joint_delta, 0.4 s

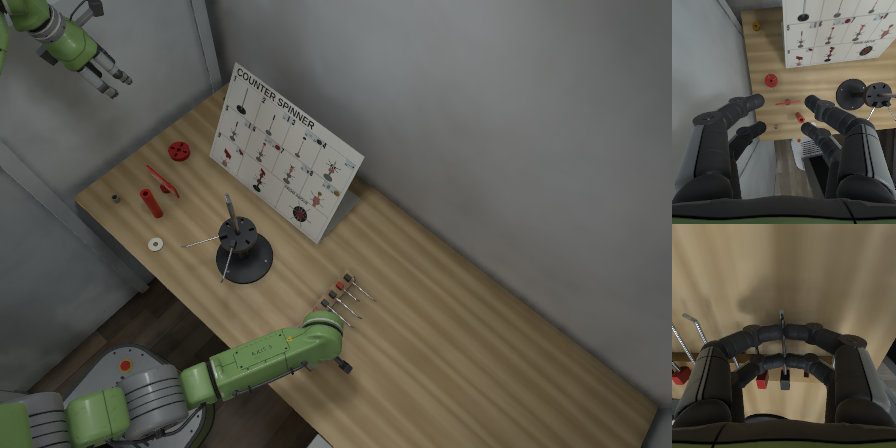R joints 33 3 39 44 153 100 -57, 480 -437 842, 8 4 -100, -99 14 -7, 0, tips 18 -8 130, 18 7 131, -18 7 131, -18 -7 131. L joints 0 13 82 36 128 144 -159, 624 177 1236, 33 -8 -94, -26 -97 0, 44, tips 18 30 147, 18 -30 146, -18 -30 146, -18 30 146. Torso joints 832. Base. Camera 299 -499 1938, 40 17 -90, 54 -84 8

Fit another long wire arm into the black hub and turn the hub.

R500498503501498504498500t500505496i500490494m500491494r500510494 L500500500500500500500501t500500499i500500500m500500500r500500500 B500500500
